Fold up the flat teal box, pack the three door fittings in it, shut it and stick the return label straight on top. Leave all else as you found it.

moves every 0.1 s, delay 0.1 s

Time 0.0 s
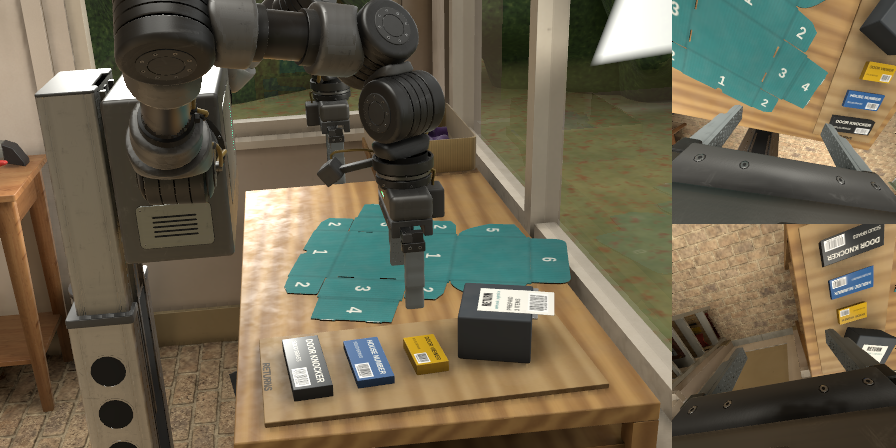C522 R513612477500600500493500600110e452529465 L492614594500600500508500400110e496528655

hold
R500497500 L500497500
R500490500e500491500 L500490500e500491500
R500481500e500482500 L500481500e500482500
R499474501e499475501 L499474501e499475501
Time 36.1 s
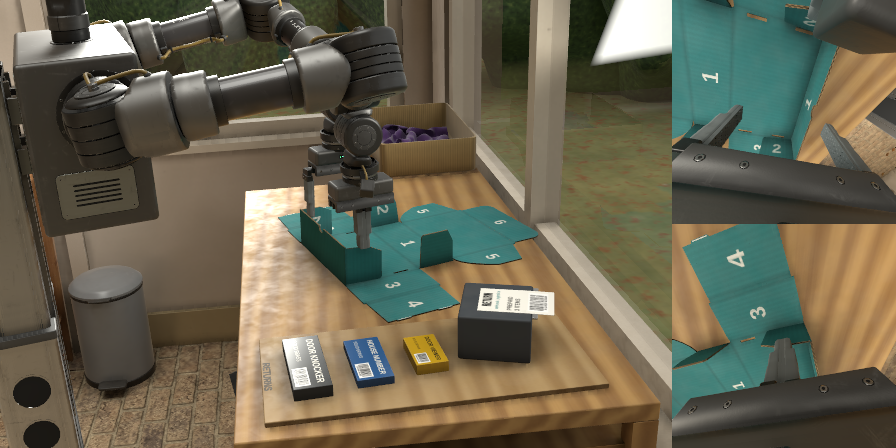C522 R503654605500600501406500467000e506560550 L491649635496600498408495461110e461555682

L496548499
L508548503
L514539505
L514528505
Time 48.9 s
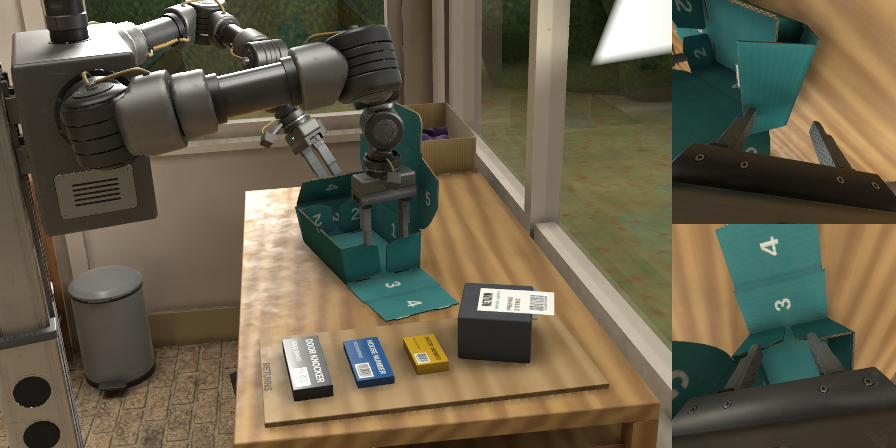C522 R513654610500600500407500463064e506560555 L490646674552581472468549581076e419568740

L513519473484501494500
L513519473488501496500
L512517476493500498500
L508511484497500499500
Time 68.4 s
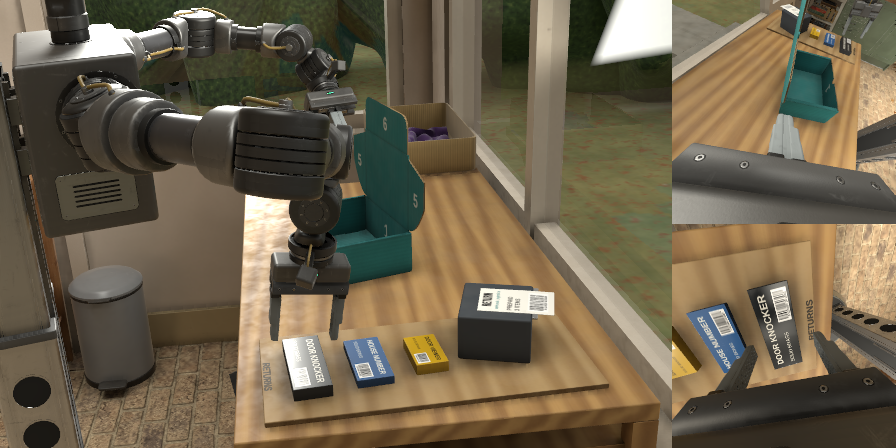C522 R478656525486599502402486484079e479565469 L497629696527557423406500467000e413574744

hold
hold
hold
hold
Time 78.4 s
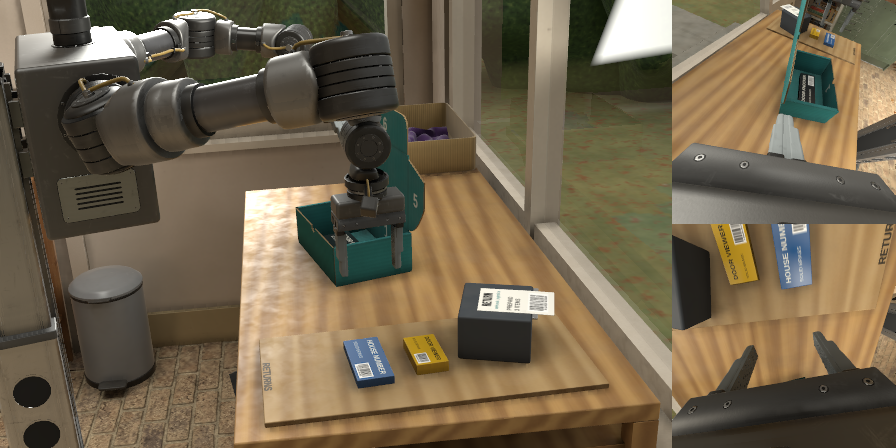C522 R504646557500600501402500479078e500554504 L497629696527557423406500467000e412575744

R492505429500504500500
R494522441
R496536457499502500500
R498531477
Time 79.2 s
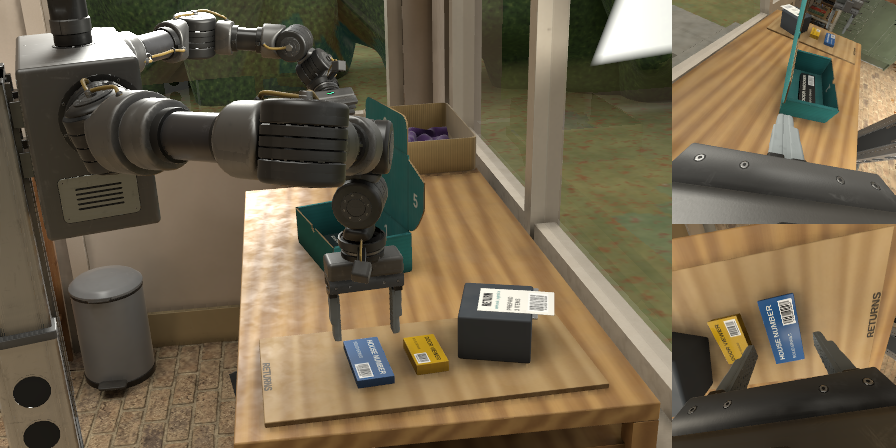C522 R501657528500600500401500483078e485565474 L497629696528557423406500467000e412575744

R500505500e502499502
R502515500e504504504
R502522500e505508505
R501523500
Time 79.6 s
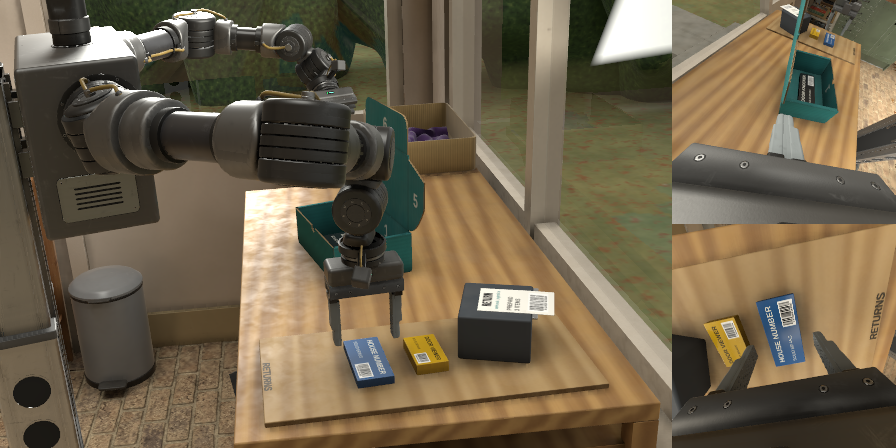C522 R501661528500600500401500484078e486566475 L497629696527557423406500467000e412575744

R500520500
R500518500
R500514500
hold
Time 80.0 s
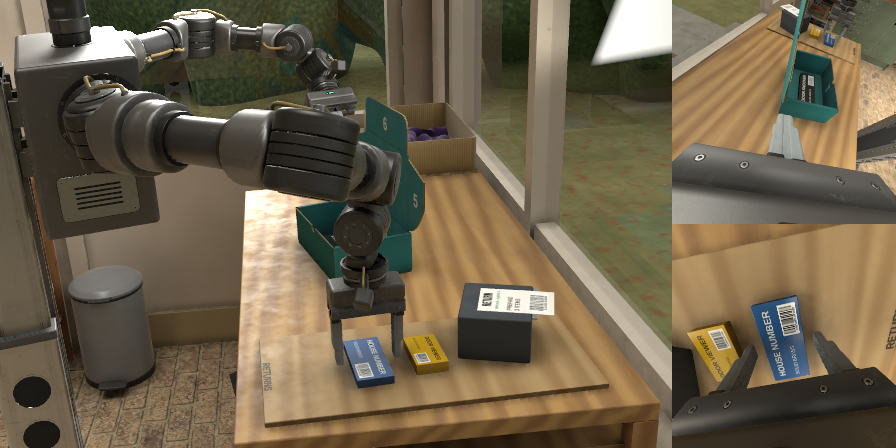C522 R501668528500600500401500483078e487569476 L497629696528557423406500467000e412575744

hold
hold
R499500500500500500475
hold
hold
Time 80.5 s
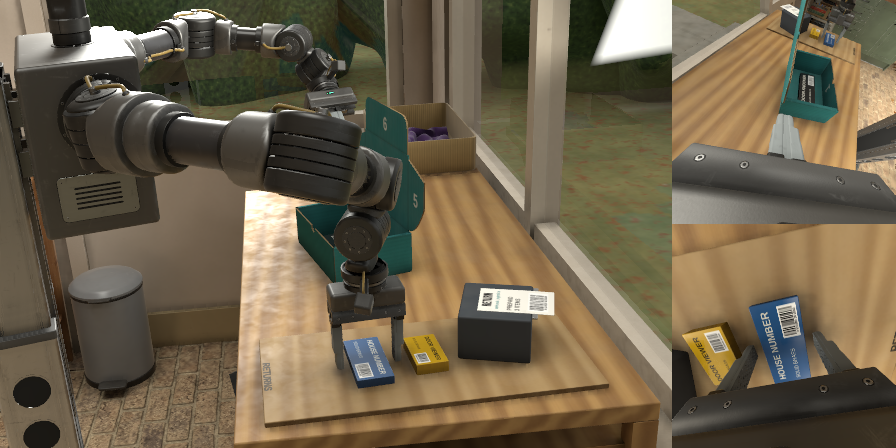C522 R501669528500600500401500484074e487570477 L497629696528557423406500467000e412575744

hold
R500500500
hold
hold
R500500500500500500497
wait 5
R500486500
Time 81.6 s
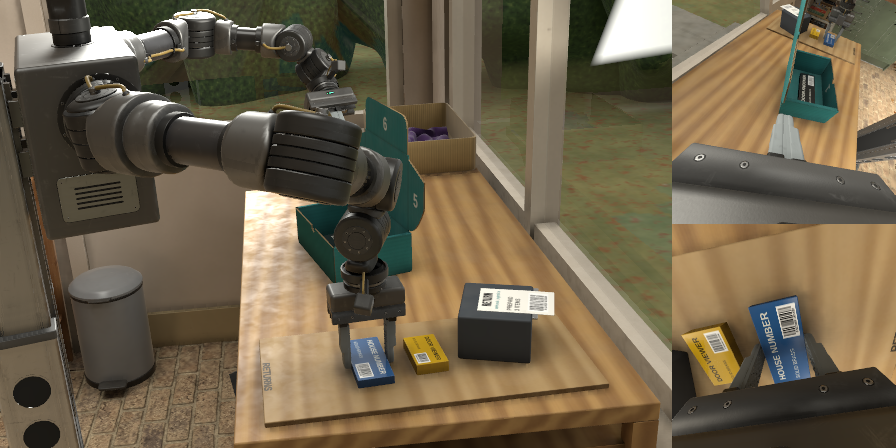C522 R501669528500600500401500484055e487570477 L497629696528557423406500467000e412575744

R500470500
R501450504
R500441510500499500500e496468501
R502450531500497500500e511467521
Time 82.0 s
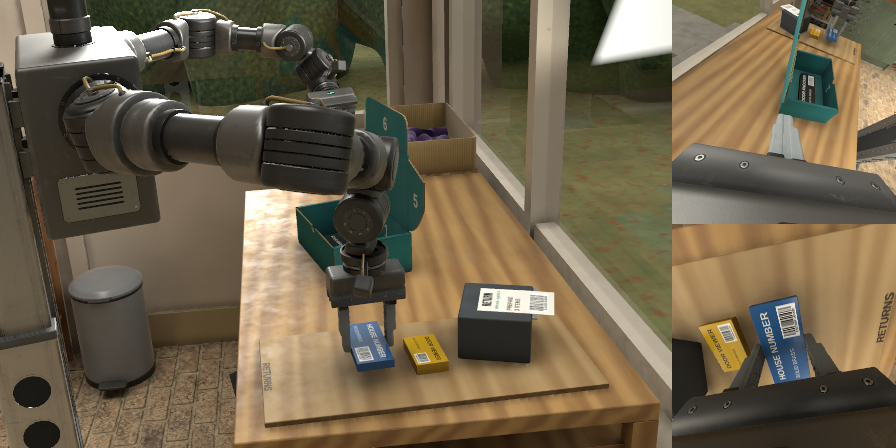C522 R502660528500600500401500484055e485566475 L497629696527557423406500467000e412575744

R504469551499495500500e527472544
R507487567499493501500e537483562
R508495572500493501500e535489570
R506499573500493500500e530492571
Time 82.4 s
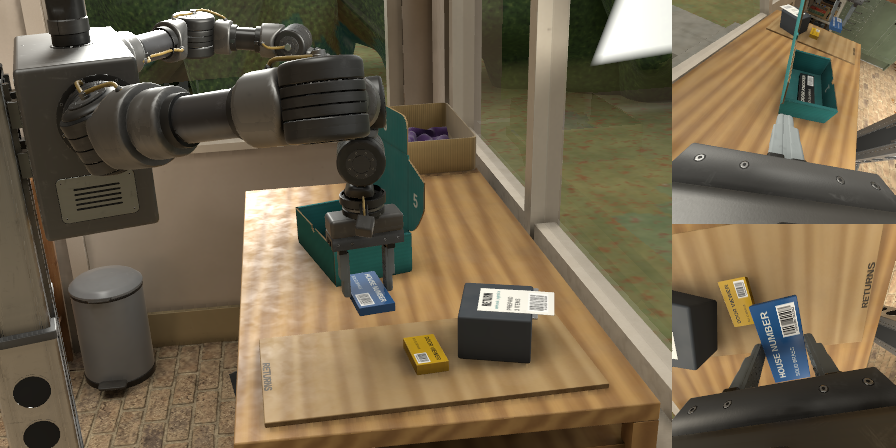C522 R503645545500600500403500478055e493555489 L497629696528557423406500467000e412575744

R504499572500493499500e524493572
R501498571501494500500e518497569
R498498572501496500500e513498569
R494499572500498500500e508499569
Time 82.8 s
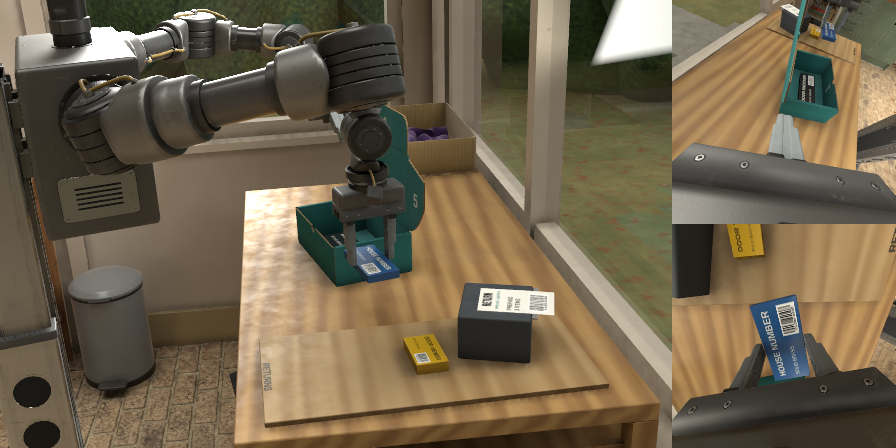C522 R505645576500600500405500468055e505553524 L497629696528557423406500467000e412575744

R491500571e502499571
R488500572500499500500e497500571
R486499571
R486499571
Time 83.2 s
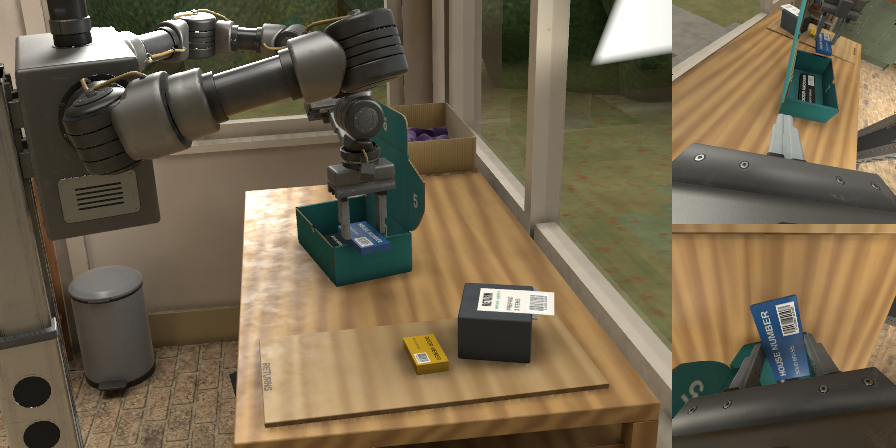C522 R501645604499600499406499467055e504553552 L497629696527557423406500467000e412575744

R486501568501500499500
R488510563
R489517553
R494514532
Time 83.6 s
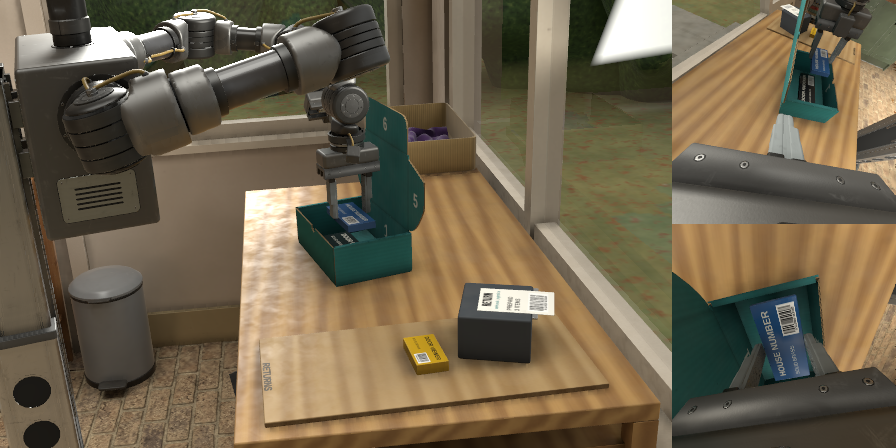C522 R496647630500600499406500467055e498557576 L497629696528557423406500467000e412575744

R498506513
hold
hold
R500500498
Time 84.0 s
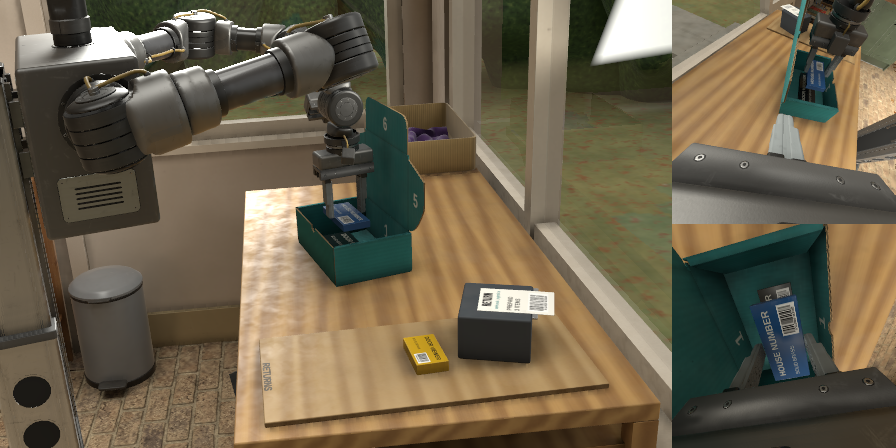C522 R495650636500600500406500467055e497559579 L497629696528557423406500467000e412575744

hold
R500503500e500497499
R501516500
R501530499
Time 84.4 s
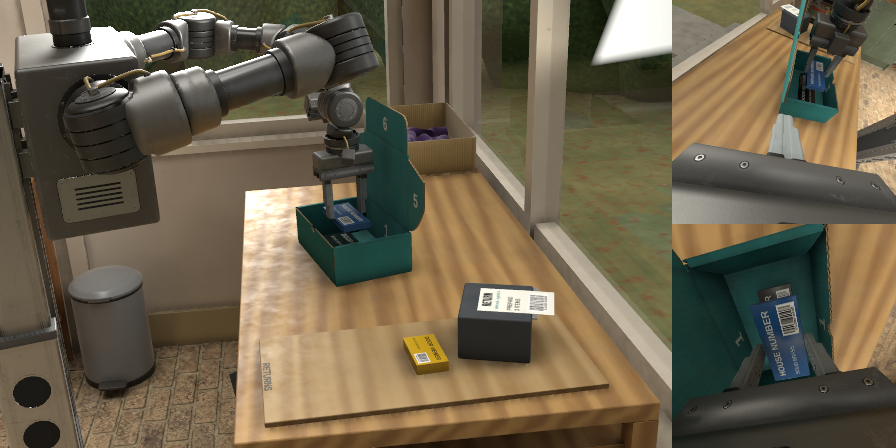C522 R495650636500600500406500467055e497559579 L497629696527557423406500467000e412575744

R500535499
R500530499
R500522500
R500517499500500500510
